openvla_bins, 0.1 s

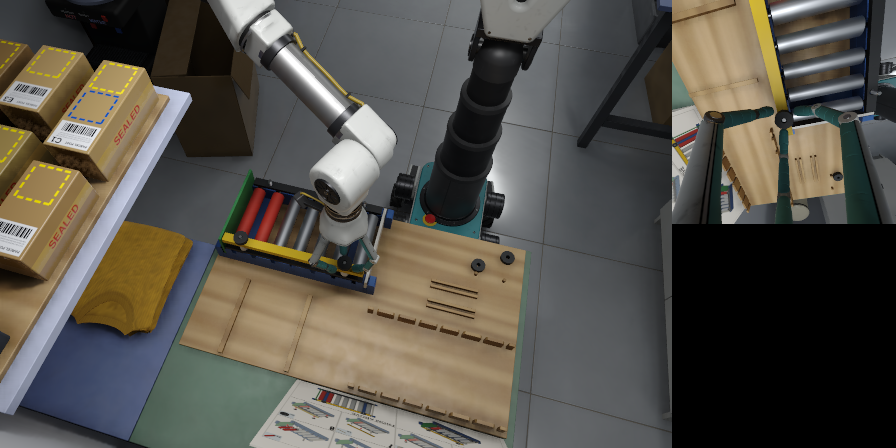R 16 75 956, 2 50 87, 85 -47 25, 35, tips 0 -25 199, 21 12 199, -20 11 199. Base. Camera 1765, -2 -49 -87

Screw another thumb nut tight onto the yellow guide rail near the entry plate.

128 128 128 127 106 89 51 128 128 128 128 128 128 128 128 128 128 128 128
